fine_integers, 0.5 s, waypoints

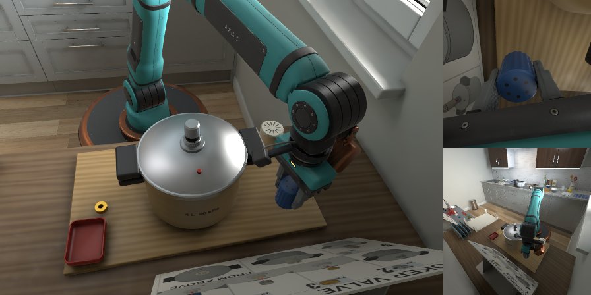R 839 43 106, -1 -1 -100, -100 3 1, 45. Camera 1046 -265 614, -55 37 -75, 50 86 6
83942,4261,10644,21804,-22439,11,4487

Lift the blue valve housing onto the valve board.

84750,5040,4186,22764,-21467,19,4144
